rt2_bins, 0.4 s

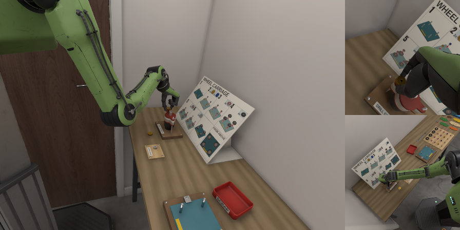R 502 -309 118, 1 2 -100, 85 -52 0, 8, tips 14 31 124, 15 63 125, 6 44 70, -10 41 62. Base. Camera -287 -607 533, 83 28 -47, 38 -92 12

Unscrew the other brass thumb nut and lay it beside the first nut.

0 128 128 132 121 131 139 255 128 128 128 128 128 128 128 128 125 128 128 126 128 128 128
